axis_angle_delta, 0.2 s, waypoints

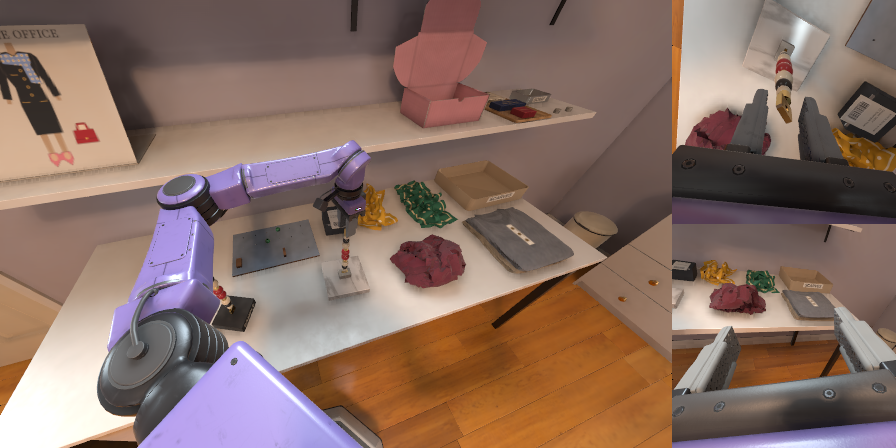R 317 -460 1159, 84 53 -12, 53 -76 38, 94. L 509 272 1078, 0 0 -100, 46 89 0, 33. Head 34 45. Camera 118 45 1543, 59 40 -71, 56 -83 0

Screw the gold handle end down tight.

right position: 0.0 0.0 0.0
left position: 0.0 0.0 0.0; rotation: 0.00 0.00 1.00 10.5
head: -0.7 0.1
